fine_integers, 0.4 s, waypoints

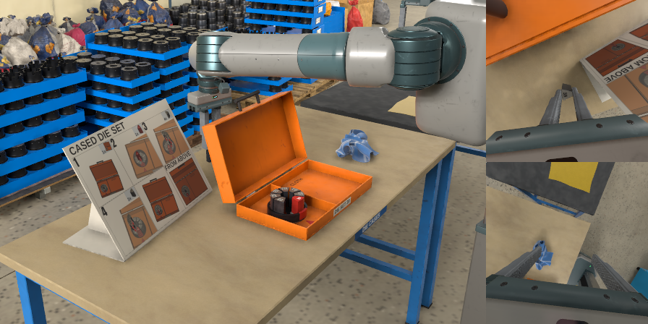R 470 -500 1159, 0 0 -100, -94 -35 0, 128. L 740 192 916, 0 0 -100, 6 100 0, 27. Base. Camera -526 1278 1589, 66 -64 -40, -69 -72 0
46980,-49972,115875,25771,-17951,21,12800,73980,19203,91588,888,31362,11,2687,0,0,0

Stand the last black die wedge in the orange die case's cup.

46940,-49984,115891,25778,-17959,29,12800,72233,22465,104345,7640,30551,-328,0,-12,-1,-1
